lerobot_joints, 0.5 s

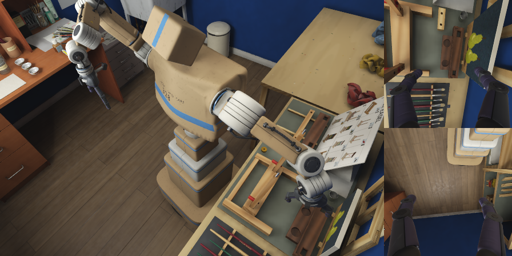R joints 155 25 -122 108 -74 52 74, 337 -232 331, 0 0 -100, 0 100 0, 126, tips 0 -74 146, 0 74 147. L joints 148 19 91 110 28 40 42, 79 645 235, -23 10 -97, -30 94 16, 108, tips 0 63 146, 0 -61 146. Torso joints 434. Base. Camera 542 654 1100, -38 -49 -79, -73 68 -6
{"right_j1.pos": 154.6, "right_j2.pos": 25.3, "right_j3.pos": -121.8, "right_j4.pos": 107.5, "right_j5.pos": -74.0, "right_j6.pos": 51.8, "right_j7.pos": 73.6, "right_grip.pos": 100, "right_thumb_x.pos": 0.0, "right_thumb_y.pos": -74.4, "right_thumb_z.pos": 146.1, "right_index_x.pos": 0.0, "right_index_y.pos": 73.6, "right_index_z.pos": 146.7, "left_j1.pos": 147.9, "left_j2.pos": 19.5, "left_j3.pos": 91.3, "left_j4.pos": 110.3, "left_j5.pos": 27.8, "left_j6.pos": 40.3, "left_j7.pos": 41.6, "left_grip.pos": 85, "left_thumb_x.pos": 0.0, "left_thumb_y.pos": 62.9, "left_thumb_z.pos": 146.3, "left_index_x.pos": 0.0, "left_index_y.pos": -61.5, "left_index_z.pos": 146.5, "t1.pos": 434.2, "forward.pos": 0.0, "left.pos": 0.0, "turn_left.pos": 0.0}

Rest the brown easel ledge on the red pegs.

{"right_j1.pos": 154.5, "right_j2.pos": 25.4, "right_j3.pos": -122.0, "right_j4.pos": 107.4, "right_j5.pos": -74.0, "right_j6.pos": 51.7, "right_j7.pos": 73.4, "right_grip.pos": 100, "right_thumb_x.pos": 0.0, "right_thumb_y.pos": -74.4, "right_thumb_z.pos": 146.1, "right_index_x.pos": 0.0, "right_index_y.pos": 73.6, "right_index_z.pos": 146.8, "left_j1.pos": 153.4, "left_j2.pos": 39.3, "left_j3.pos": 88.3, "left_j4.pos": 96.6, "left_j5.pos": 32.6, "left_j6.pos": 40.6, "left_j7.pos": 31.2, "left_grip.pos": 85, "left_thumb_x.pos": 0.0, "left_thumb_y.pos": 62.4, "left_thumb_z.pos": 145.5, "left_index_x.pos": 0.0, "left_index_y.pos": -62.2, "left_index_z.pos": 147.0, "t1.pos": 434.2, "forward.pos": 0.0, "left.pos": 0.0, "turn_left.pos": 0.0}
